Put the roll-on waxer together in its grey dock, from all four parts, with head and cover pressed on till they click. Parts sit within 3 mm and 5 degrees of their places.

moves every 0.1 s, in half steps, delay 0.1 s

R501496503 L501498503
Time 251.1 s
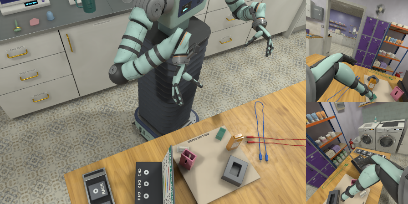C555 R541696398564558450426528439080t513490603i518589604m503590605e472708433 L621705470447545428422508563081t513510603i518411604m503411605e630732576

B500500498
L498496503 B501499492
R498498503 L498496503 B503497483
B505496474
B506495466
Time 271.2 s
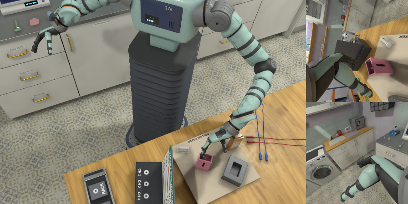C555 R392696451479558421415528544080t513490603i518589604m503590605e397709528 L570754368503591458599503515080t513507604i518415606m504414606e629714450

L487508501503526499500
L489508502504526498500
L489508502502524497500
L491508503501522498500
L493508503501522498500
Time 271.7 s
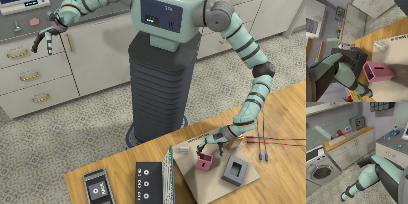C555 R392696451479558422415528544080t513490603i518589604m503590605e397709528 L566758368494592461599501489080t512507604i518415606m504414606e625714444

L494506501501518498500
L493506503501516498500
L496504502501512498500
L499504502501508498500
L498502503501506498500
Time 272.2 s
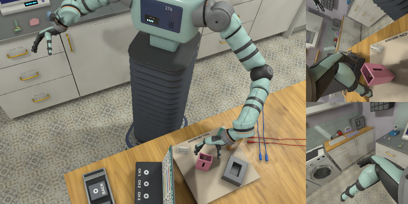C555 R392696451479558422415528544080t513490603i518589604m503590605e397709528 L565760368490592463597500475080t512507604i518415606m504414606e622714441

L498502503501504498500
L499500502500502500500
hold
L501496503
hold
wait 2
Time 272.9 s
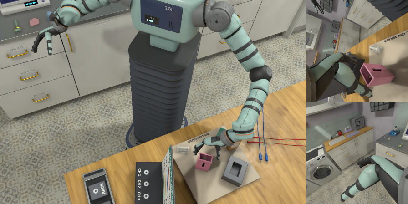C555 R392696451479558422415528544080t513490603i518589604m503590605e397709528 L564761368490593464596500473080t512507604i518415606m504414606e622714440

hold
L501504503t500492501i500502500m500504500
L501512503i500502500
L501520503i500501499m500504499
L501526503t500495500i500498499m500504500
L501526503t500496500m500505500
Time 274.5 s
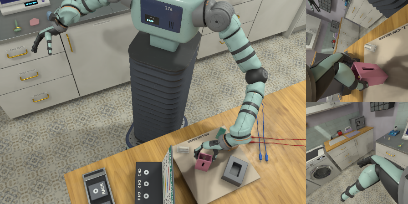C555 R392696451479558422415528544080t513490603i518589604m503590605e397709528 L564770369490593464596500473054t513490605i517422607m504425605e619718441

L502474501499488502500
L506470502499482502500
L511468502497474501500t501473494
L515470503496468502500
L519470500496466502500
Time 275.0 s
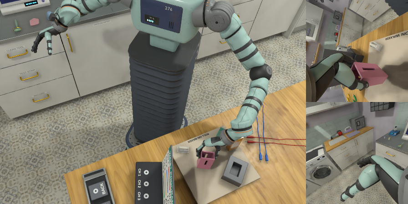C555 R392696451479558422415528544080t513490603i518589604m503590605e397708528 L566763368496592461600500490053t513490605i518424607m504426605e623716444

L522472500496466502500
L525476497496464502500e518500528
L529478500496464502500
L529482500496466502500
L532484499496466502500
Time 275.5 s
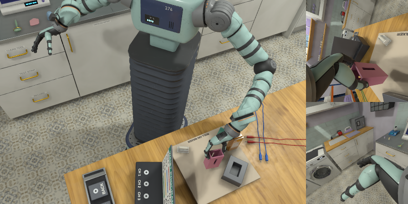C555 R392696451479558422415528544080t513490603i518589604m503590605e397709528 L574757367509591459596503527053t513490605i518424607m504426605e630714452

L532486499494464501500
L532488499496464500500
L532492499496464500500t500473494
L532492499496464500500
L532494499496464500500
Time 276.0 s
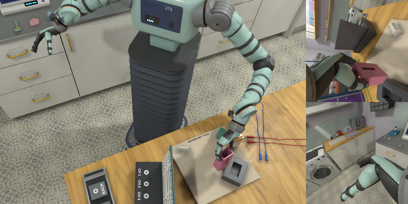C555 R392696451479558421415528544080t513490603i518589604m503590605e397709528 L584754366522589461581505558053t513490605i518424607m504426605e630718459

L532496499496464500500
L533498497497466498500
L533498497497466498500e472532513
L527498498497468498500
L523500498497472498500
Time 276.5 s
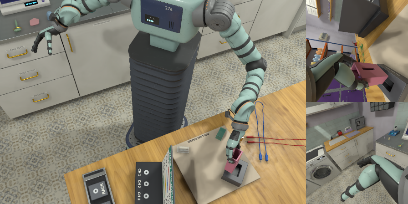C555 R392696451479558421415528544080t513490603i518589604m503590605e397709528 L593755366535588468558507581053t513490605i518424607m504426605e624726463

L520504499497478498500
L519504500497484498500
L513504501498490499500
L509506501500494500500
Lt499473494i500509500
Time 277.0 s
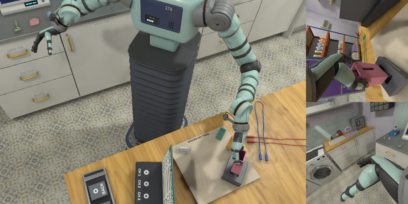C555 R392696451479558421415528544080t513490603i518589604m503590605e397709528 L598757365540587471546508588053t513490605i518424607m504426605e620729464

hold
hold
hold
hold
hold
hold
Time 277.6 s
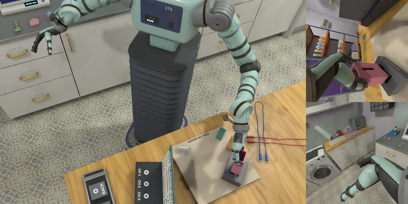C555 R392696451479558421415528544080t513490603i518589604m503590605e397709528 L598757365540587472546508589052t512490605i518425607m504425605e620729464

L502500501499500497500
L501504503498500496500
L499506502497500498500
L501506503497500498500
L500504504
L497500508
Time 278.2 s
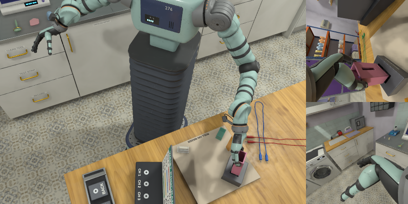C555 R392696451479558421415528544080t513490603i518589604m503590605e397709528 L598759365542586470546508588052t512490605i518425607m504425605e619730465

L497500508
L498502506
L502502501t502474495i499509501
L503500495
L503498492
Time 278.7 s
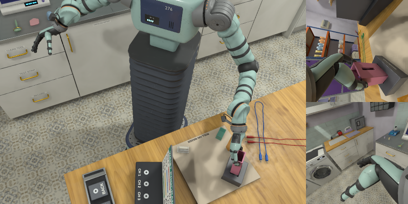C555 R392696451479558421415528544080t513490603i518589604m503590605e397709528 L598761366542586470546508588053t512490605i517424607m504425605e619730466

L500498496
L500502500
L500504504
L499502509
L499500509502500501500
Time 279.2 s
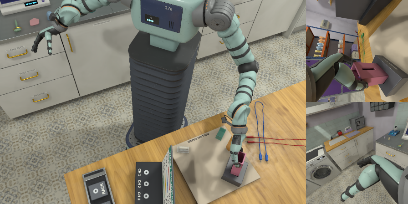C555 R392696451479558421415528544080t513490603i518589604m503590605e397709528 L598761365542586470546508588053t512491605i517425607m504426606e619731465

L501502503
L503504499503500502500
L505504496508500503500
L507502493509500504500
L507502493510500506500
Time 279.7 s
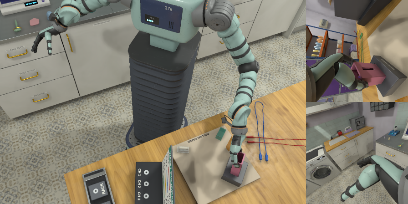C555 R392696451479558421415528544080t513490603i518589604m503590605e397709528 L598763365541587473546506589053t513490605i517425607m503426605e619730465

L505502492508500505500t500473494
L504504493507500504500
L505504496507500504500
L504504498505500503500
L501504498
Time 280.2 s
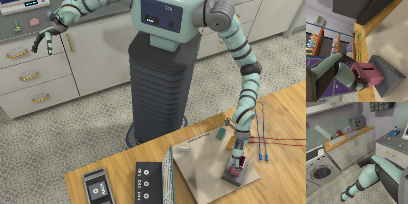C555 R392696451479558421415528544080t513490603i518589604m503590605e397709528 L599765363536591480546501589053t512490605i517425607m504426606e620728460

L500506500
hold
hold
Lt500477496i500507500m501513498
Lt500490499i500503500m500506499
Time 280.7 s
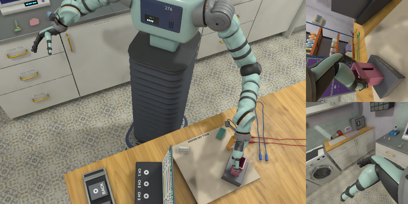C555 R392696451479558421415528544080t513490603i518589604m503590605e397709528 L599767363536591481546501589053t512490605i517425607m504426606e620728460

Lt500501500i500499500m499500500
Lm500499500
L501496503t500502500i500498500m500499500
Lt500502500i500498500m500498500
Lt500504500i500497500m500496500
Lt501513499i501493498m500491500
Lt501512500i501491498m500494500
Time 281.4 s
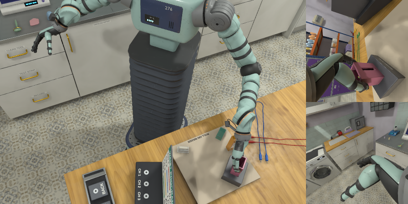C555 R392696451479558421415528544080t513490603i518589604m503590605e397709528 L599767363536591481546501589063t511495605i517419607m503421605e620728460

Lt501508500i501491497
L502496501t501500500i501494498m500502500
L502486501t501491501i500503501m500502500
L501474503t501481501i500512503m500505500
L500468507502506501500t500501500i500502501m500501500
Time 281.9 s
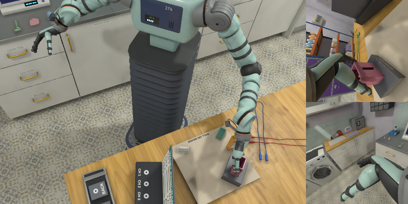C555 R392696451479558421415528544080t513490603i518589604m503590605e397709528 L599766363536591481546501589075t513502605i518412605m503417605e620728460

L501466513502514501500i500502499
L504466524500522500500i500499499
L505468537500528500500t500504499i500502499
L506472547502532501500i500499498
L505478551502534501500
